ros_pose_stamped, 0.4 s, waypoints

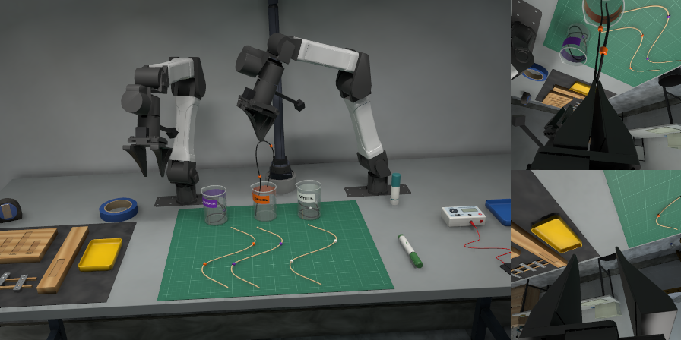R 255 -351 986, 42 -7 -90, 20 98 2, 45. L 194 -60 1049, 17 -41 -90, 93 38 0, 2. Camera 1515 -85 1535, -91 0 -40, 2 100 -4
right_pose: {position: {x: 0.2548, y: -0.3513, z: 0.9860}, orientation: {x: 0.101, y: 0.971, z: -0.013, w: 0.218}}
right_gripper: {position: 0.0453}
left_pose: {position: {x: 0.1940, y: -0.0598, z: 1.0492}, orientation: {x: 0.544, y: 0.808, z: -0.125, w: 0.189}}
left_gripper: {position: 0.0025}

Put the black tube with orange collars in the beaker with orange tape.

right_pose: {position: {x: 0.2548, y: -0.3512, z: 0.9861}, orientation: {x: 0.102, y: 0.971, z: -0.013, w: 0.218}}
left_pose: {position: {x: 0.1905, y: -0.0530, z: 0.9644}, orientation: {x: 0.544, y: 0.815, z: -0.110, w: 0.167}}
left_gripper: {position: 0.0022}
